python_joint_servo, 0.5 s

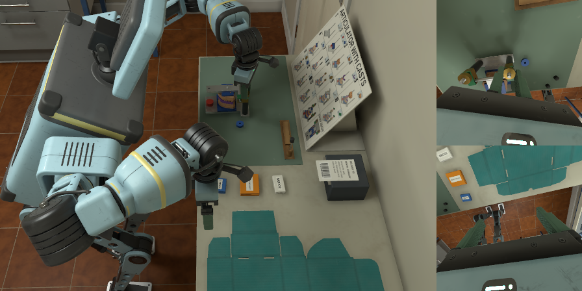R joints 26 128 27 119 132 -86 39, 375 -328 278, 0 0 -100, 0 -100 0, 110. L joints 131 43 -94 108 -83 90 -137, 499 195 112, 1 0 -100, -36 -93 -1, 23. Torso joints 342. Base. Camera 397 -911 1206, 0 63 -78, 100 -2 -1
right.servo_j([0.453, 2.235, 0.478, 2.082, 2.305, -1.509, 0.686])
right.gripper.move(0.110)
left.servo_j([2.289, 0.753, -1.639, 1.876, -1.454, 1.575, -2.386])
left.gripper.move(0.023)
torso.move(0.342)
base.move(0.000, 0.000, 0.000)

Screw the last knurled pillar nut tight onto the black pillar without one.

right.servo_j([0.453, 2.234, 0.477, 2.081, 2.304, -1.509, 0.685])
left.servo_j([2.265, 0.749, -1.610, 1.871, -1.462, 1.593, -2.786])
left.gripper.move(0.000)
